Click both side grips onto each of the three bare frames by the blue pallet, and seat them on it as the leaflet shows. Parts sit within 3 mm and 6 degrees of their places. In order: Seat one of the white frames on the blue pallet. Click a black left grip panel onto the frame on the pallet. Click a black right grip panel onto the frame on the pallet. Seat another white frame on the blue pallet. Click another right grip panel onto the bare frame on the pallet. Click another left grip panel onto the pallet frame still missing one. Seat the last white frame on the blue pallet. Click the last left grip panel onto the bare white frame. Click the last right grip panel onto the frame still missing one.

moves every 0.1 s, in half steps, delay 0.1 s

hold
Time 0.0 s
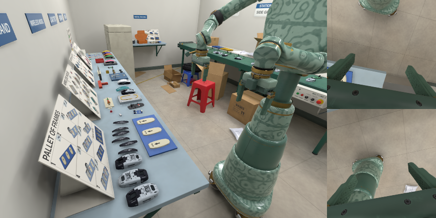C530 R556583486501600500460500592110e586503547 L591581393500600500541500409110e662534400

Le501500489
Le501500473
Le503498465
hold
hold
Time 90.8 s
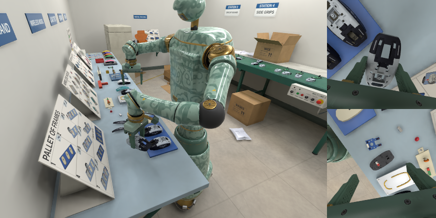C530 R453600498500600500401500485103e448557570 L474628390499600499451499413057e538567358

L504500592500594500500
L505500588500594500500
L505498588500596500500
L504498590500594500500
L503500594498594500500
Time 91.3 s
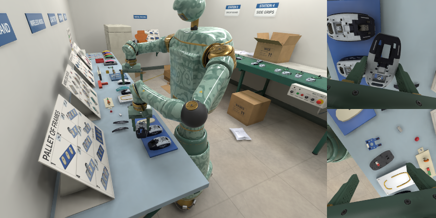C530 R453600498500600500401500485103e448557570 L475628415499600500401499485057e528572366

L503502596498594500500e451526554
L504502598500594500500e454528561
L506508600500590500500e454528567
L506514600498584500500e457530572
L505524586500568500500
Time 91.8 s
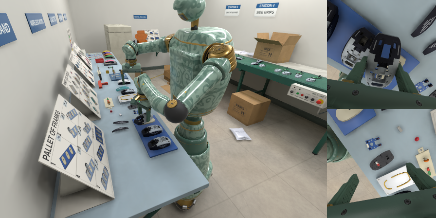C530 R453600498500600500401500485103e448557570 L476629442499600499427500568057e514579381

L504532567500552500500
L501534535500528502500
L503532513501510502500
L501520502
hold
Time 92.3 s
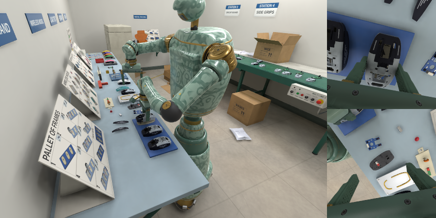C530 R453600498500600500401500485103e448557570 L477638457498600499460500592057e511586394

hold
hold
L502506499
L502512499500500498500
L502516499
L500516500
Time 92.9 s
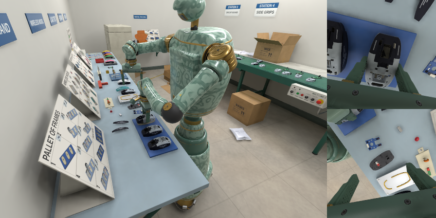C530 R453600498500600500401500485103e448557570 L477640457499600500460500591057e512588394

L500514500
L502510500
L502506500
L502504500500500500519
hold
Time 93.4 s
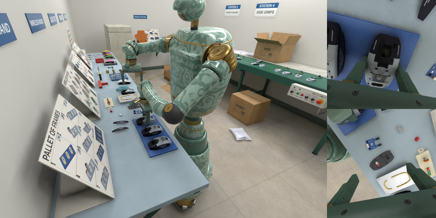C530 R453600498500600500401500485103e448557570 L477643457499600500460499592057e513589394

hold
hold
hold
hold
L500476500
L499456498500498500500
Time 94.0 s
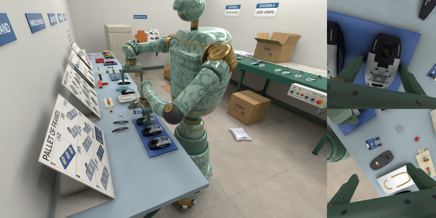C530 R453600498500600500401500485103e448557570 L477644457499600500460500592076e513590394

L491448494496488499500
L482450489493474496509
L464458481489454495500
L448470468482436498509e461450515
L439480464477424500500e459450525
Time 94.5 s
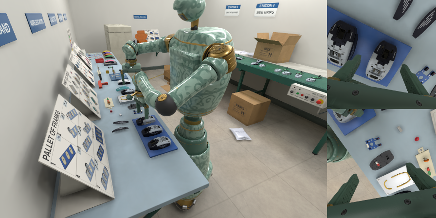C530 R453600498500600500401500485103e448557570 L471631453502600493437507577095e505579393

L434488461475414502509e459448531
L434492461471412507500e461452540
L434496461468414511500e467460547
L436504461469418515500
L437512463471424517500
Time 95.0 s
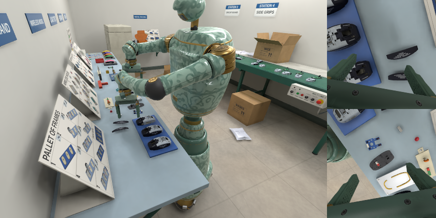C530 R453600498500600500401500485103e448557570 L453629442512595472401514505103e495566403

L446524468473438516500
L462532478480456514500
L480536489489476510500
L495532497495492505500
L500520500
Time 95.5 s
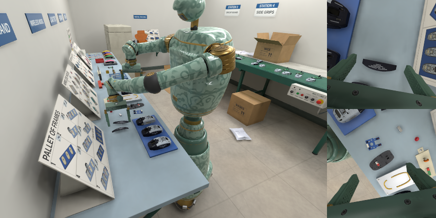C530 R453600498500600500401500485103e448557570 L442636436517591462408501460103e491566420

hold
hold
hold
L500512502
L500522502
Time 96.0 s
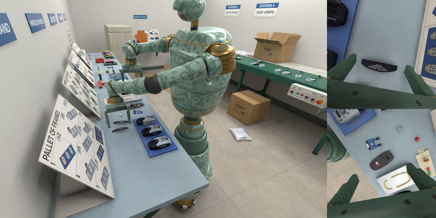C530 R453600498500600500401500485103e448557570 L442638436517591461408500460103e491567421

L501528504
L500530502
L500526502
L502516500
L500508500
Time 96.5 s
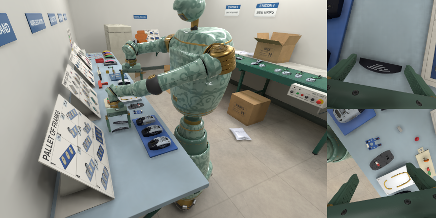C530 R453600498500600500401500485103e448557570 L442646437517591461408500460103e493571427

hold
hold
hold
hold
L500502500501500502488
hold
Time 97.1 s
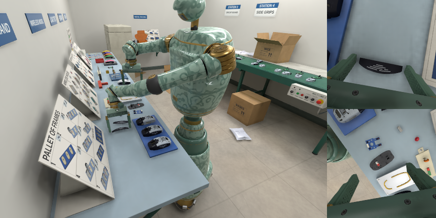C530 R453600498500600500401500485103e448557570 L442646437517591461408501460103e493571428

hold
hold
L500500500
L500494500
L500484500
L500470498
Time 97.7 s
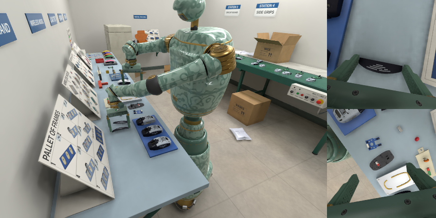C530 R453600498500600500401500485103e448557570 L442646437517591462408500460093e493571427

L502462499
L502474500
hold
hold
hold
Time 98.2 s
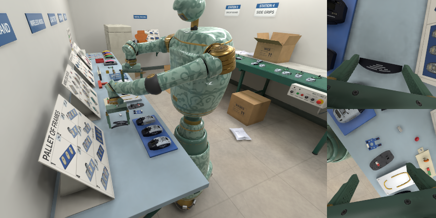C530 R453600498500600500401500485103e448557570 L442640437516591462408500460093e492568422

L504482501
L510462502
L533452508502500500500
L563454514506498501500
L592470519513498505500
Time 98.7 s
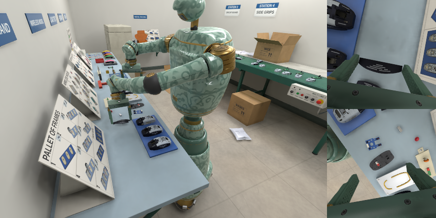C530 R453600498500600500401500485103e448557570 L445633438516591462408500460093e491565415

L612484524517498506500
L615498525517498504500
L609510525517496504500
L589520523516496504500
L570528518512498503500
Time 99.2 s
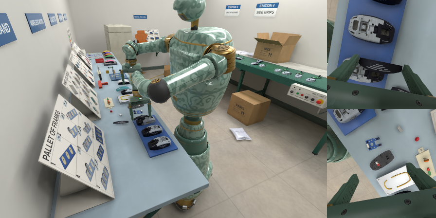C530 R453600498500600500401500485103e448557570 L474630444509597477409499458093e498564393

L543534509
L517532504
L506520501
hold
hold
